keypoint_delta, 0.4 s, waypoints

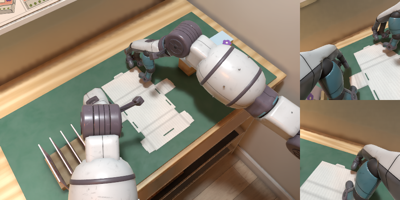R -66 739 591, -29 94 -18, -59 -3 81, 24, tips 24 28 133, 25 89 135, 8 54 93. L -144 725 410, 14 98 15, 62 3 -79, 39, tips 22 -18 144, 22 -99 144, 9 -54 93. Base. Camera 1579, -2 84 54, 100 2 0

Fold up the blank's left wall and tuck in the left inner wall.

R492537495503500497498500504t500500500i500499500m500500499 L502539497503500497498500504t500500500i500500500m500500500 B500500500
